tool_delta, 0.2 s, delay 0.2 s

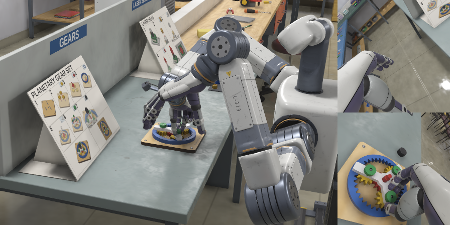R 69 775 1797, 0 100 -1, 41 1 91, 26, tips 15 26 124, 23 67 125, 6 67 125, -10 40 66, -21 39 60. L 40 488 1157, 0 100 0, 96 0 -27, 96, tips 15 12 123, 21 -106 124, 4 -106 125, -13 -107 122, -28 -104 102. Camera 828, 2 37 93, 100 -5 0

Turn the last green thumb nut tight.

R501500500500500505492t500504500i500495500m500496500r500501499l500500500 L500500500
